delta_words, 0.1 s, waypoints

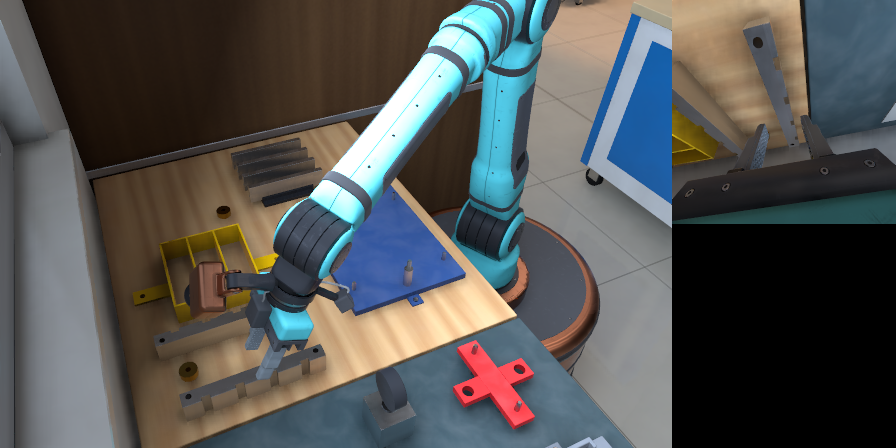R -115 688 487, -38 91 -17, 40 0 -92, 46. Camera 765, 0 66 75, 100 0 0

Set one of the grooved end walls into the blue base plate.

R left 2 down 5 tipaway 0
